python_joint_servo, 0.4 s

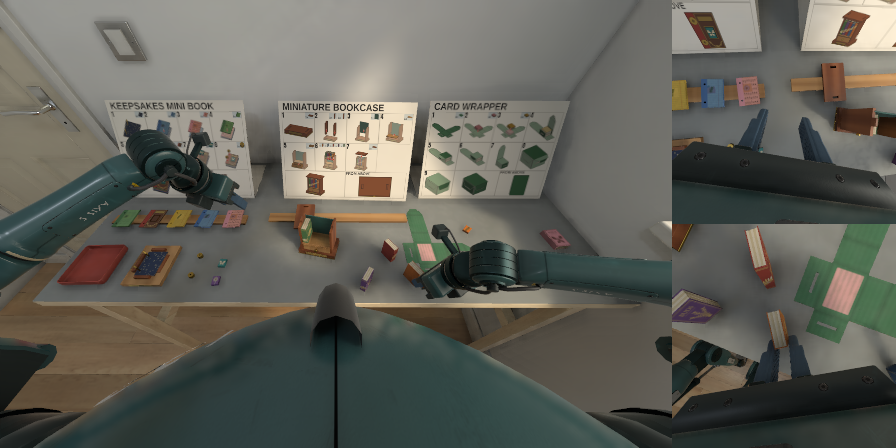R joints 65 67 -101 131 -137 55 44, 356 -208 34, 32 20 -93, 54 -84 1, 15. L joints 49 56 -49 113 -122 80 30, 503 254 157, 43 -12 -89, -28 -96 -1, 44. Torso joints 417. Base. Head 0 50. Camera 107 0 541, 65 0 -76, 0 -100 0
right.servo_j([1.133, 1.172, -1.760, 2.279, -2.394, 0.958, 0.770])
right.gripper.move(0.015)
left.servo_j([0.857, 0.983, -0.851, 1.973, -2.124, 1.400, 0.517])
left.gripper.move(0.044)
torso.move(0.417)
base.move(0.000, 0.000, 0.000)
head.move(0.000, 0.868)

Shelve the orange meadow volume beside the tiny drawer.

right.servo_j([1.156, 1.188, -1.745, 2.307, -2.359, 0.982, 0.759])
right.gripper.move(0.009)
